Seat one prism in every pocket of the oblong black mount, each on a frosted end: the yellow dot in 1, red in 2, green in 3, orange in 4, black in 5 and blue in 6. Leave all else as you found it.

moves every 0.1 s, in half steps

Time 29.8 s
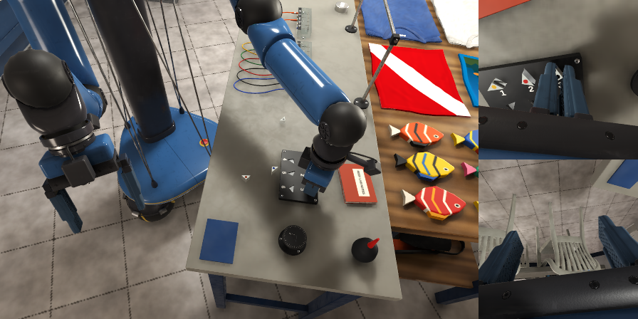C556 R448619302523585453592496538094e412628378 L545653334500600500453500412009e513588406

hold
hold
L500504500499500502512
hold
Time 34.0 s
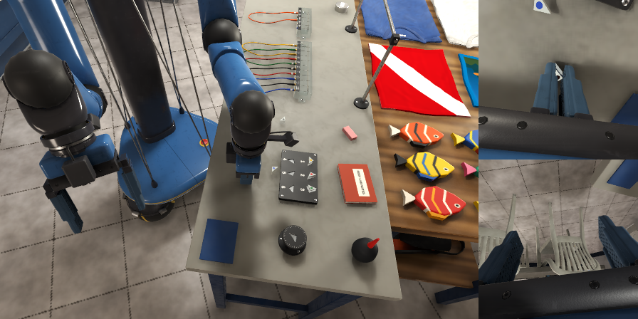C556 R448619302523585453592496538094e412628378 L508654342500600500497500400009e492613418

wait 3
R500494500 L500494500
R500482500e500484500 L500482500e500484500
R500466500e497468501 L500466500e500466500
R499454502e501458498 L499454502e500458500
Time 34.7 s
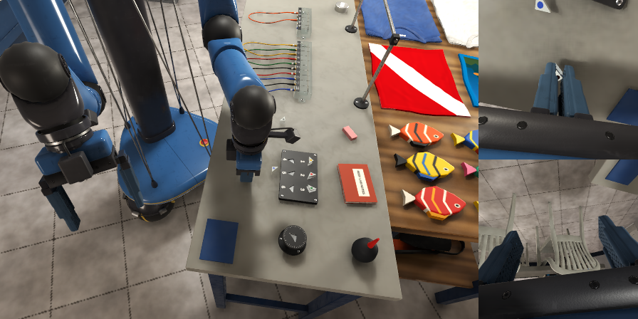C556 R448615302523585453592496538094e412625377 L508650341500600500497500400009e492609418

R497450501e502456494 L499450502e500458500
R500454500e501458498 L500454500e500460500
R500460500e500460500 L500458500e500460500
R500460500e500462500 L500460500e500460500
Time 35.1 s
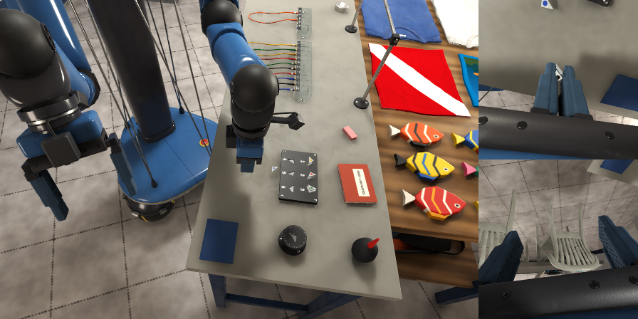C556 R448604302523585453592496538094e412615377 L508640342500600500497500400009e492600418

R500466500e497464503 L500466500e499462502
R500480500e494472511 L500482500e499470504
hold
hold
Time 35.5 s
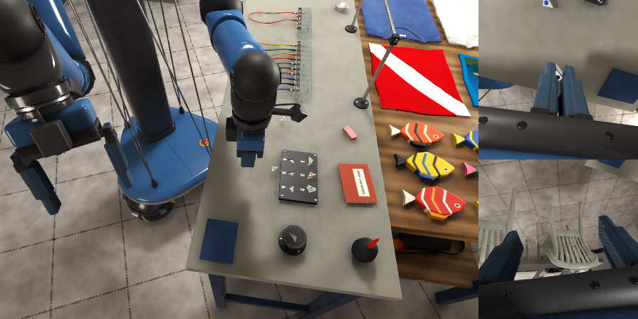C556 R448600302523585453592496538094e412609378 L508635342500600500497500400009e492593418

hold
R500498500
hold
L507502505500480500500
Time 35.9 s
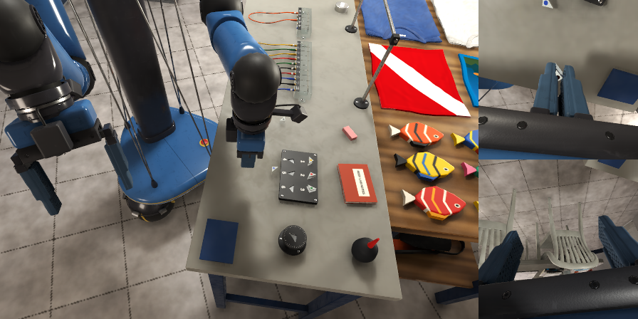C556 R448600302523585453592496538094e412609378 L508636341500600500497500400009e492593418

L516506510500450500500
L527512514500426500500
L536518517500408500500
L541520521500400500500
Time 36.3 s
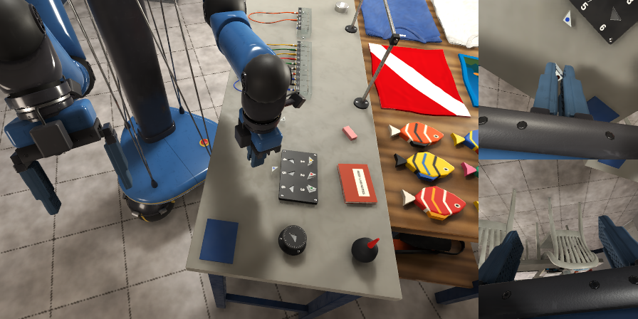C556 R448600302523585453592496538094e412609378 L513638344500600500548500412009e494595420

L543518522500398500500
L544514520500396500500
L543510522500396500500
L543506522501398498500
